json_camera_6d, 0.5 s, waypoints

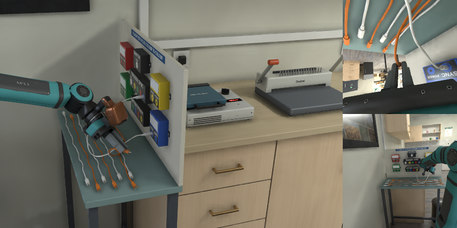R -164 112 1478, 67 74 -5, 43 -34 83, 10. Base. Camera 797, 3 -92 -40
{"arm": {"position": [-0.164, 0.112, 1.478], "rotation": [-0.600, 0.580, 0.551, 0.433, -0.344, 0.833], "gripper": 0.010}, "base": [0.000, 0.000, 0.000]}

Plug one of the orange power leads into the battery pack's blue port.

{"arm": {"position": [-0.283, -0.018, 1.537], "rotation": [-0.660, 0.661, 0.357, 0.096, -0.398, 0.913], "gripper": 0.000}, "base": [0.000, 0.000, 0.000]}
